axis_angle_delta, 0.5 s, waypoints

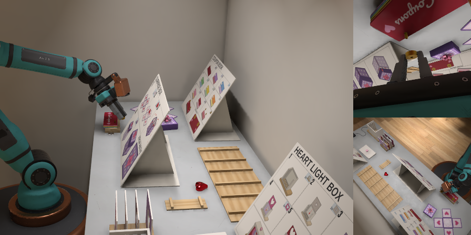R 409 -70 71, 49 -42 -76, 64 77 0, 23. Base. Camera -43 -1736 727, 36 86 -36, 93 -37 3

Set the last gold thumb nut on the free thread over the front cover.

position: -1.1 0.9 -0.1; rotation: 0.72 -0.68 -0.15 0.1; gripper: 1.2
base: 0.0 0.0 0.0
